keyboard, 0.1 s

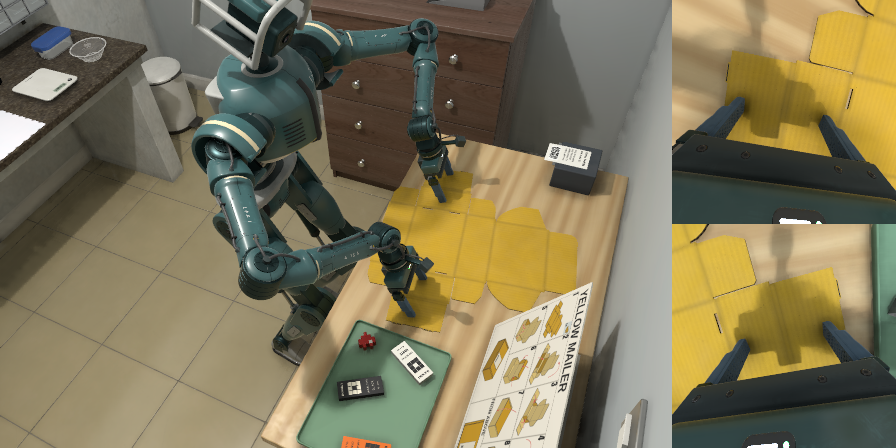R 103 1135 750, 36 92 -13, -34 0 -94, 103. L 225 1135 1122, 35 93 -12, -31 0 -95, 105. Base. Camera 1153, -6 75 66, 100 8 0

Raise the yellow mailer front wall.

R> d3 w8 e2 L> d12 w2 e2
